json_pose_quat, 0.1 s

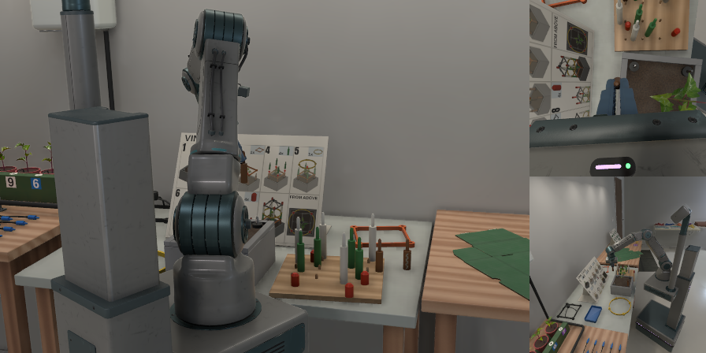R 464 354 1012, 26 -34 -90, -80 -60 0, 6. Base. Camera -651 -845 1367, 69 69 -24, 70 -71 -3
{"arm": {"position": [0.464, 0.354, 1.012], "rotation": [0.099, 0.873, -0.434, 0.199], "gripper": 0.006}, "base": [0.000, 0.000, 0.000]}

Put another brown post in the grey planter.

{"arm": {"position": [0.423, 0.399, 0.994], "rotation": [0.104, 0.860, -0.459, 0.196], "gripper": 0.000}}
